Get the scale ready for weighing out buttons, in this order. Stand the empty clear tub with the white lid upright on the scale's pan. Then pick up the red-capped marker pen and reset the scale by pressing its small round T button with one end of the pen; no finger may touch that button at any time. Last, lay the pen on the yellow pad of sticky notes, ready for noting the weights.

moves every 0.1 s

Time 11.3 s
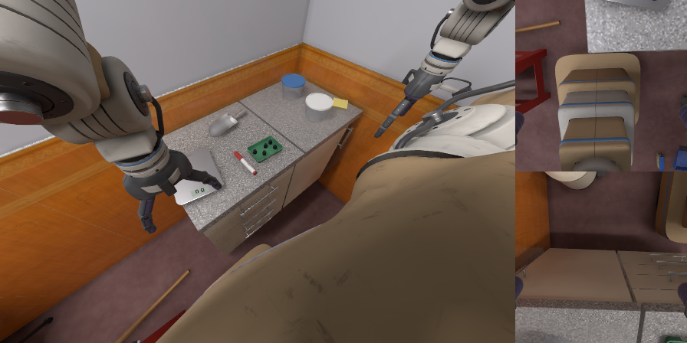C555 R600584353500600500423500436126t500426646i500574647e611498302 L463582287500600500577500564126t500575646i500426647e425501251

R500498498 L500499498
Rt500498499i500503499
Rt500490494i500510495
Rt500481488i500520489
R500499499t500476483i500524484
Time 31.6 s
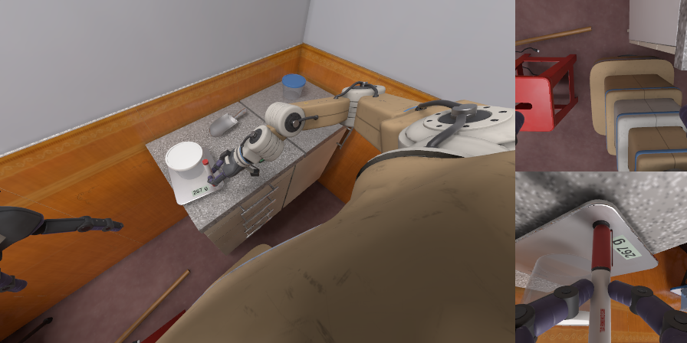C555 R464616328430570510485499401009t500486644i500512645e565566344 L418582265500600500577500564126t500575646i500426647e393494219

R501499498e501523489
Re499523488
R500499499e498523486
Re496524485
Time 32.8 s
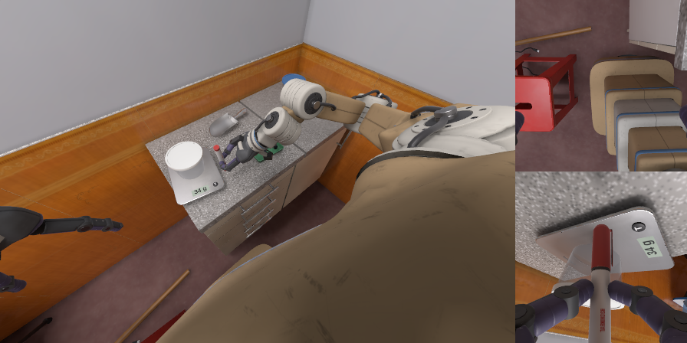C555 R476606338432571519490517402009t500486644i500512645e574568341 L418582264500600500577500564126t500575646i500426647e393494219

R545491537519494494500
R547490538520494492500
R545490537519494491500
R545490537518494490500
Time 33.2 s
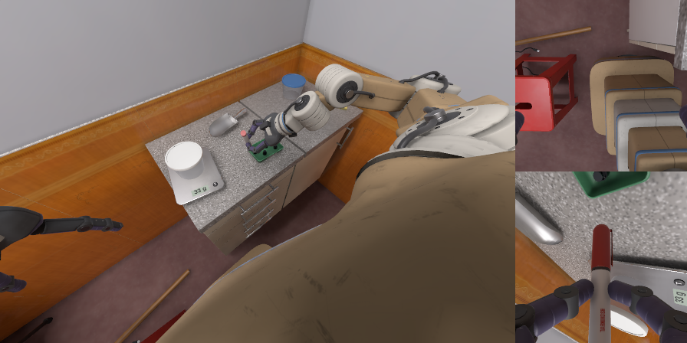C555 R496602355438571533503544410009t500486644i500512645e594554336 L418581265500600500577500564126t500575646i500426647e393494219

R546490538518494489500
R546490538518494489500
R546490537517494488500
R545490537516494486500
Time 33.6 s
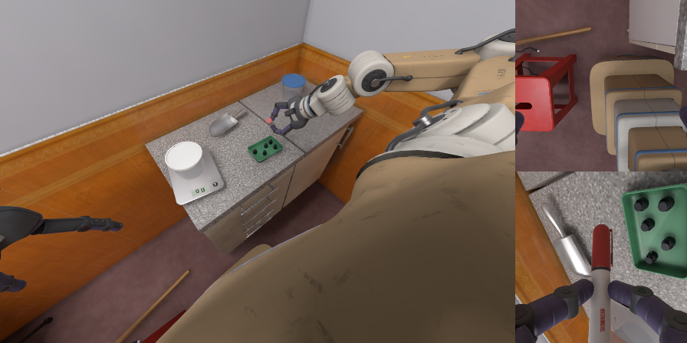C555 R517599373446571546521564426009t500486644i500512645e607533329 L418581265500600500577500564126t500575646i500426647e393494219

R545490537515494485500
R546490538514494485500
R546490538513494484500
R545490537513494483500
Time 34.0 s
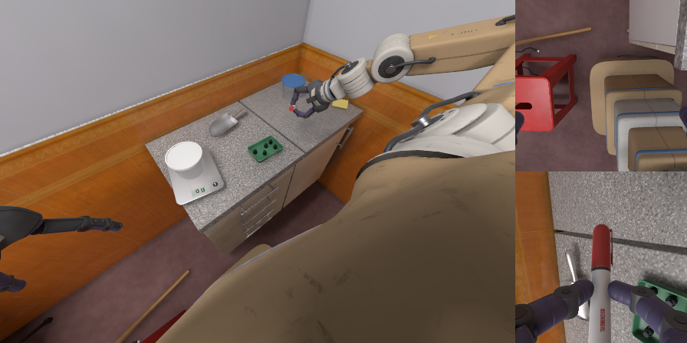C555 R537595391458571557543570444009t500486644i500512645e609520323 L418581265500600500577500564126t500575646i500426647e393494219

R546490537512494483500
R546490538511494482500
R545490537509495481500
R546489537509495480500
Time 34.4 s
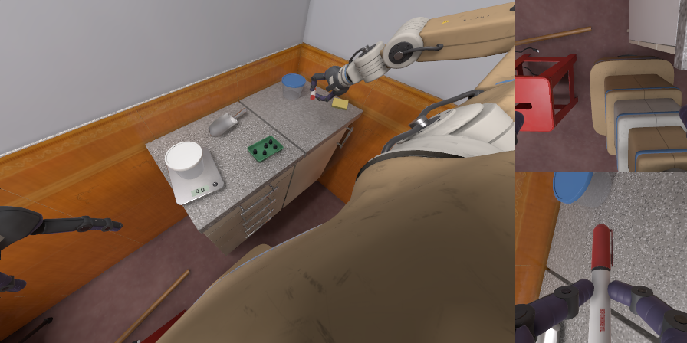C555 R558591408472571564566563460009t500486644i500512645e608517323 L418581265500600500577500564126t500575646i500426647e393494219

R545490537508494480500
R545490538506494480500
R544490536505495480500
R539491532504496482500
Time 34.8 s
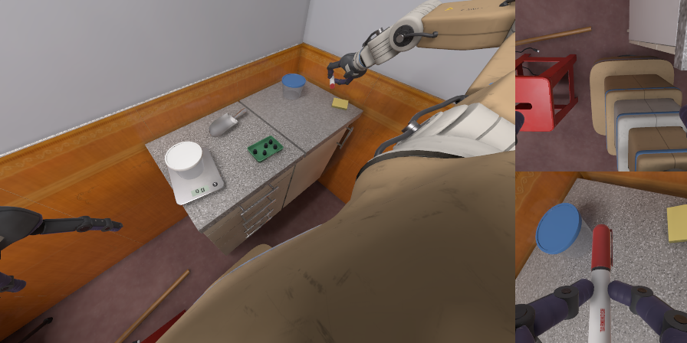C555 R578587426486571569586543472009t500486644i500512645e606520327 L418581264500600500577500564126t500575646i500426647e393494218

R537492529503496484500e485506517
R537493527502496484500
R534492526501496484500
R532492526501496485500
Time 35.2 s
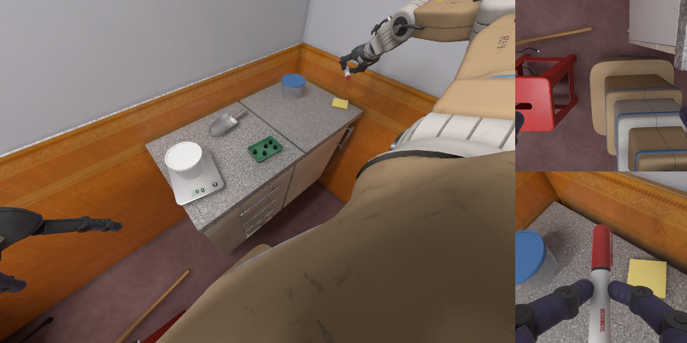C555 R595585439499571570596521480009t500486644i500512645e597520335 L418582264500600500577500564126t500575646i500426647e392494218

R530492526501496486500
R527493524500497487500
R520494517500498490500
R511496508501499493500e484520510
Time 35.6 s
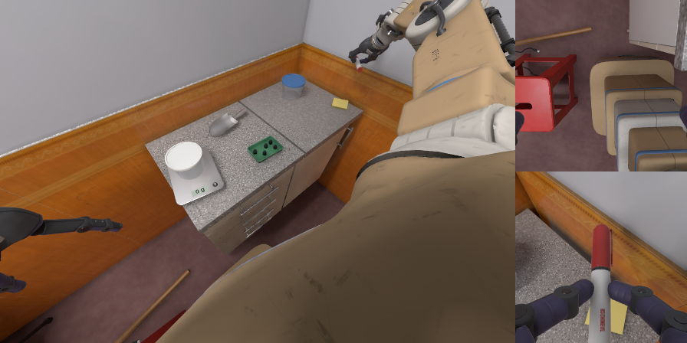C555 R607582450508571570599503485009t500486644i500512645e582527345 L418582264500600500577500564126t500575646i500426647e393494218

R504497501501499497500e494509503
hold
hold
hold
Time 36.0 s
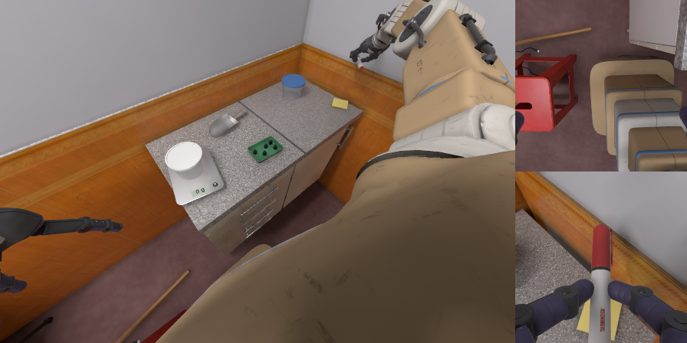C555 R608583451510571570599500486009t500486644i500512645e581529345 L418582264500600500577500564126t500575646i500426647e392494218

R499498497
hold
R499499497 L500501498
R499504497500500499500e498508501 L500505498e497512503
R500509497e498514501 L500510499e495522504
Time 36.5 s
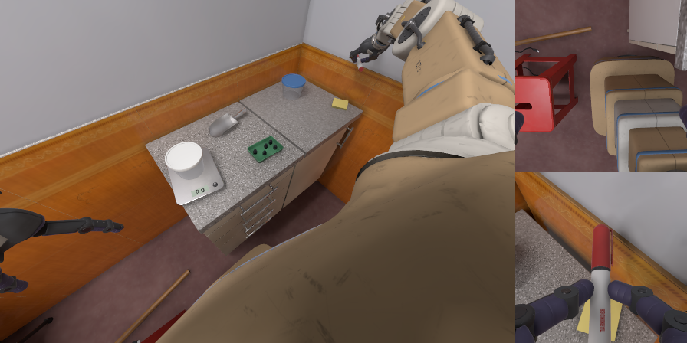C555 R608583451510571570599500486009t500486644i500512645e581529346 L418582264500600500577500564126t500575646i500426647e392496219

R500515497e498520501 L499516499e495527505
R499519497e499523502 L500520498e495529506
R500523497e499525502 L500524498e495531507
R500523497e498524502 L500524498e496530507
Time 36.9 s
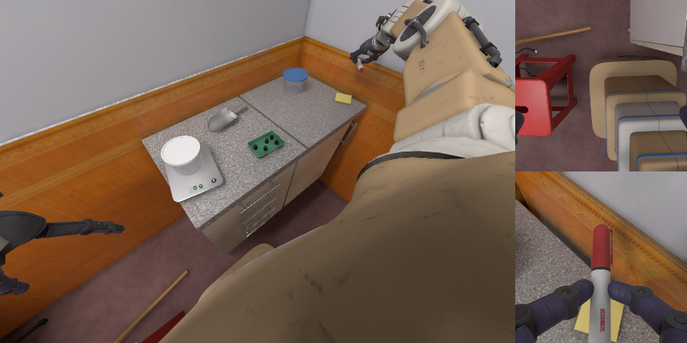C555 R609584450510571570599500486009t500486644i500512645e582530345 L418583263500600500577500564126t500575646i500426647e390500220

R499518497e498520502 L500519499e497526505
R499515497500500500500e498517502 L500517498e498523504
R499515496e498518502 L500518498e498523504
R499517496e498519502 L500519499e498525505
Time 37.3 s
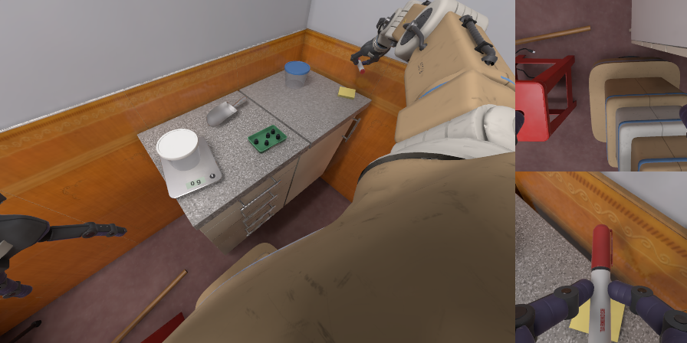C555 R610585449510571570599499486009t500486644i500512645e582529345 L419584263500600500577500564126t500575646i500426647e389502220

R499517497e498519502 L500518499e498524505
R499516497e497518502 L500517498e498522504
R499516496e498518502 L500517498e498523504
R499516497e499519501 L500518499e498525505
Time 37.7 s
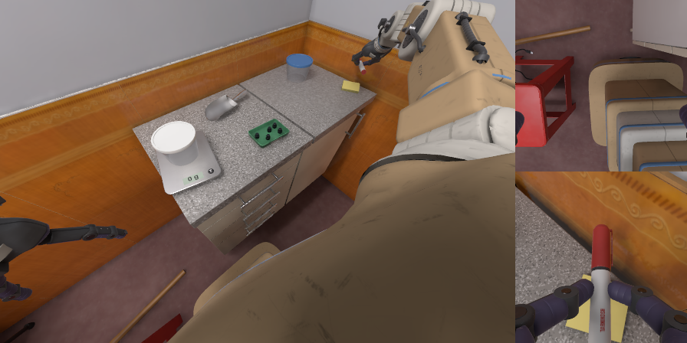C555 R611585448511571570599499486009t500486644i500512645e582528344 L420584262500600500577500564126t500575646i500426647e388504220

R499517497e500520501 L500519499e498525505
R500519497e499520502 L500520498e498525505
R499518497e499520502 L500519498e498523505
R499516497e499518502 L500517499e499519504
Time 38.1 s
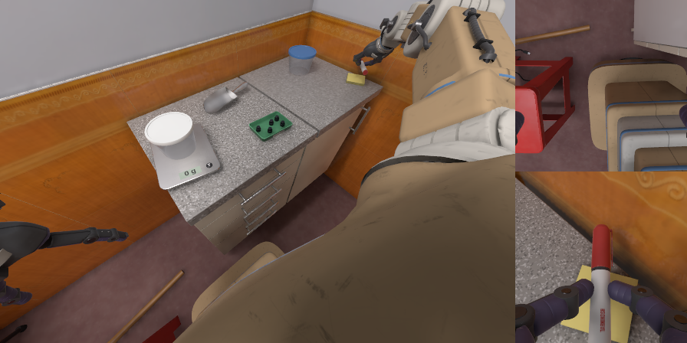C555 R612585447510571570599500486009t500486644i500512645e584526343 L421584260500600500577500564126t500575646i500426647e388506220

R500515497e499518502 L500517499e499518504
R500513497e499517502 L500516498e499517503
R499514497e499517502 L500516498e499518503
R499514497e498517502 L500515499e499518503
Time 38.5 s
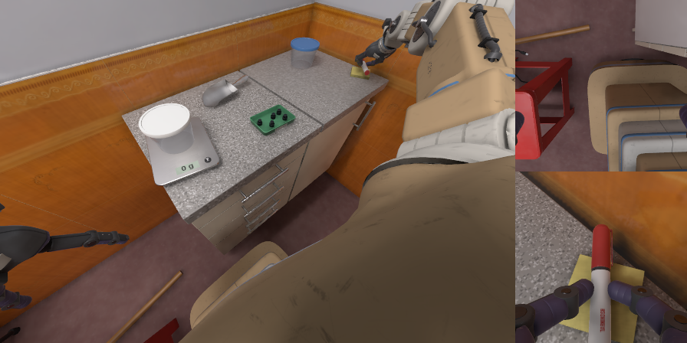C555 R613584446510571570599500486009t500486644i500512645e584524342 L422583259500600500577500564126t500575646i500426647e388506219

R499511497e498515501 L500512499e500516502
R499505498e499510501 L500507499e501510501
Re499506501 L501501498e501504502
R500497497
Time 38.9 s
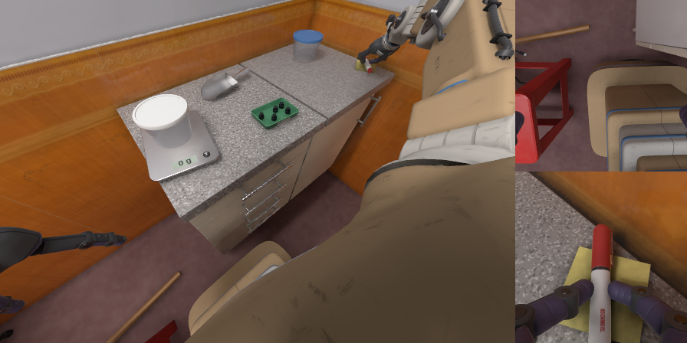C555 R614581445510571570599500486009t500486644i500512645e585522341 L423581258500600500577500564126t500575646i500426647e389504218

hold
hold
hold
Rt500513494i500481491
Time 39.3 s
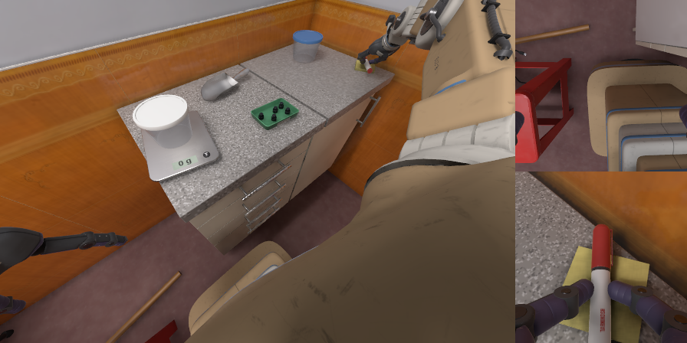C555 R614582445510571570599500486009t500486644i500512645e585522341 L423581258500600500577500564126t500575646i500426647e389504218

Rt500503499i500495499
Rt500499500i500501500
Rt500497500i500503500
Rt500496500i500504500
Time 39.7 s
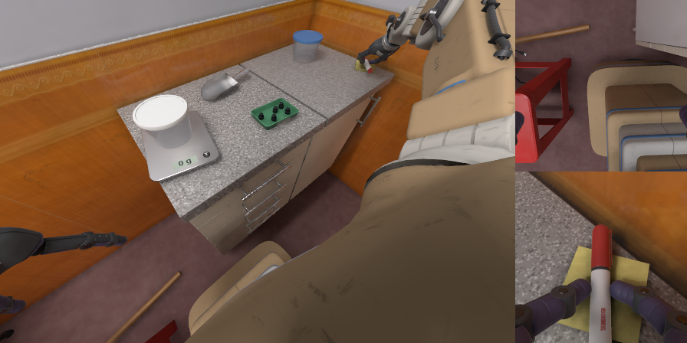C555 R614582445510571570599500486015t500483645i500515645e585522341 L423581258500600500577500564126t500575646i500426647e389504218

Ri500503500
Ri500504500
Rt500498501i500504501
R499496497t500497501
R498491496i500503501
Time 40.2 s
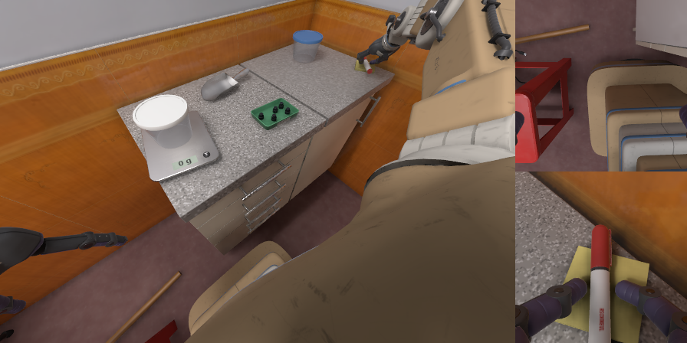C555 R614581444510571570599500486024t500479646i500520646e585522341 L423581258500600500577500564126t500575646i500426647e389504218

R498484493
R498475489
R496466485t500499500
R494463480
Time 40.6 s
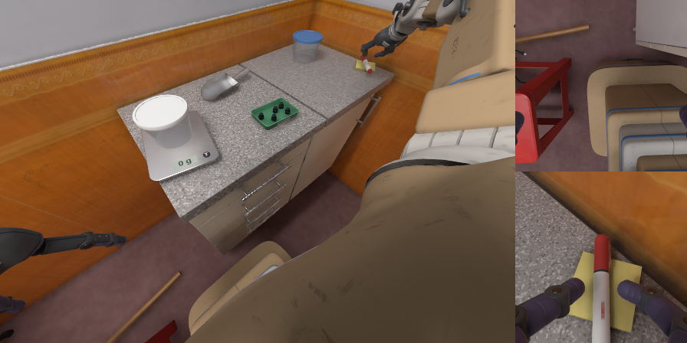C555 R613572441510570570599500486027t500478646i500522647e585510338 L423581258500600500577500564126t500575646i500426647e389504218

R492461475
R491460473
R492463474
R494473481
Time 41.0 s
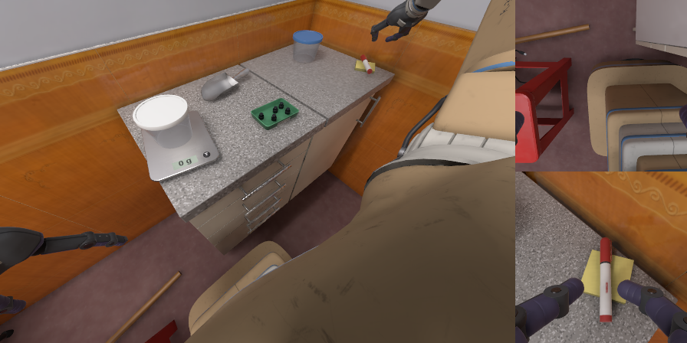C555 R609556430510570570599500486028t500477646i500522647e583492328 L423581258500600500577500564126t500575646i500426647e389504218

R496483488e493488493
R498492495e494496499
R499497498e498501502
Re499502502
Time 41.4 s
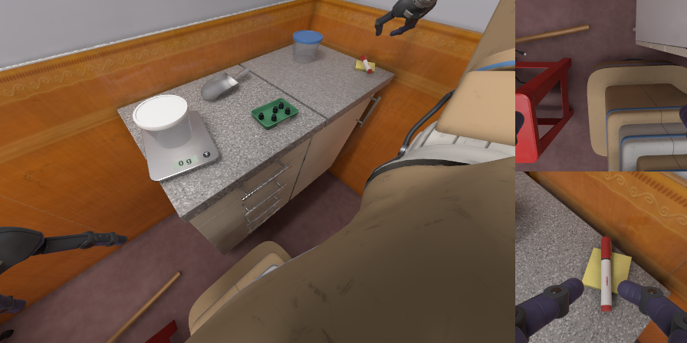C555 R608552428510571570599499486028t500477646i500522647e581488325 L423581258500600500577500564126t500575646i500426647e389504218

hold
hold
hold
hold
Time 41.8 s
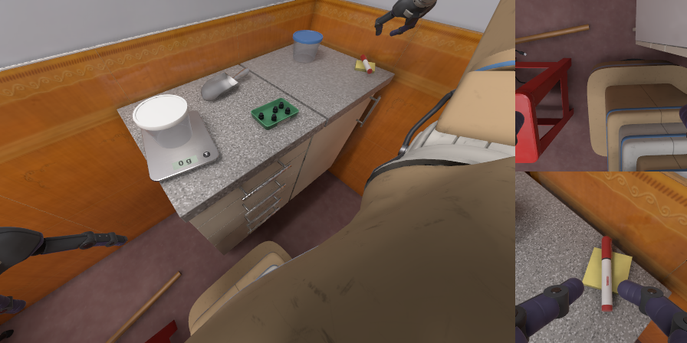C555 R608552428510571570599499486028t500477646i500522647e581488325 L423581258500600500577500564126t500575646i500426647e389504218

hold
hold
hold
hold
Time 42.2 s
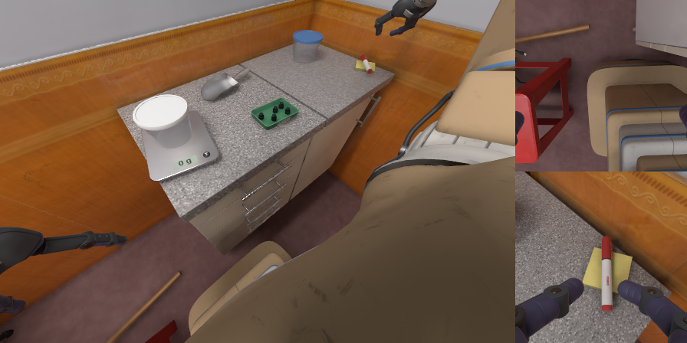C555 R608552428510571570599499486028t500477646i500522647e581488325 L423581258500600500577500564126t500575646i500426647e389504218

done
